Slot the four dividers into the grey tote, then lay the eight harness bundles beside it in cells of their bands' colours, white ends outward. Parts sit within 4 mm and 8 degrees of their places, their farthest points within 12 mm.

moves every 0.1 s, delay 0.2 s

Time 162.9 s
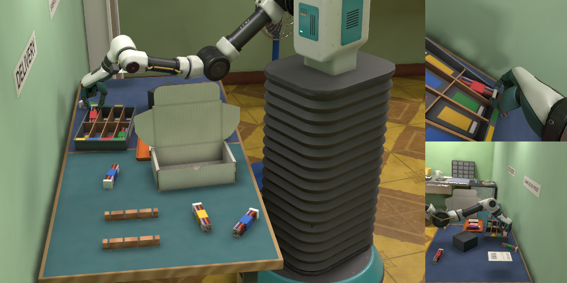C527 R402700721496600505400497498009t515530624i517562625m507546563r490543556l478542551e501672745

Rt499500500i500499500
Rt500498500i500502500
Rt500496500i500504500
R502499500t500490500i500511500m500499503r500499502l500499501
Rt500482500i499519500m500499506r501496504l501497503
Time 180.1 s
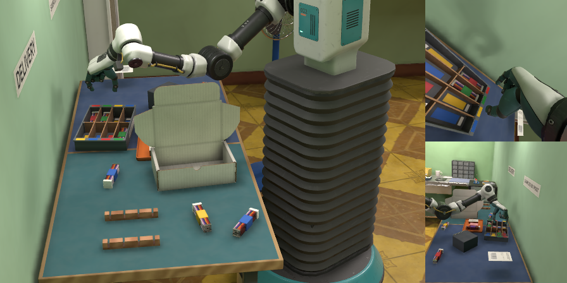C527 R411680716501594535400498508039t515510624i515584625m506543573r490540564l478540557e502664728

R506442484506509499500
R506444484507509499500
R506447486506509499500l501499501
R506459489505507499500
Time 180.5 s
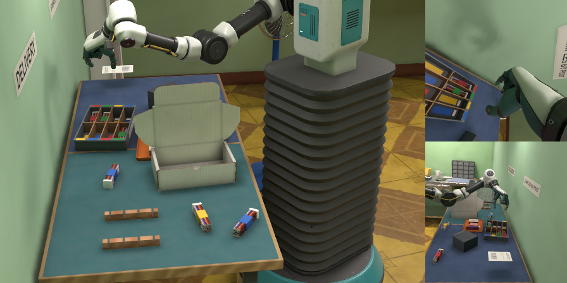C527 R413658709508590543402499521038t515510624i515583625m506544574r490540566l478540559e498646717

R504471493503505500500
R503485497
R502493499
R502498500
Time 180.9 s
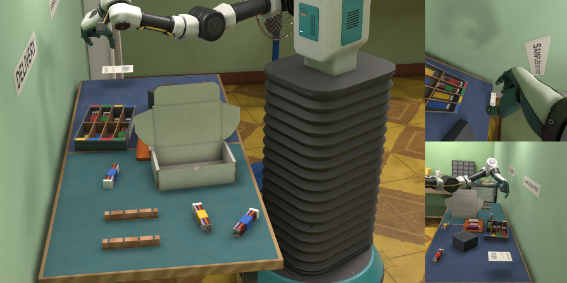C527 R415641705514587548405498531038t515510624i515583625m506544574r490540566l479539560e496627712

hold
hold
B500502503
B500507513
B500513527
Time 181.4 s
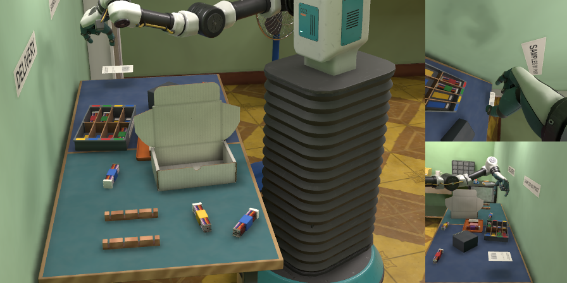C527 R415639705514587548405498532038t515510624i515583625m506544574r490540566l479539560e496625711

R504498497501500500500 B500520542
B501527554
B500532563
B500536570
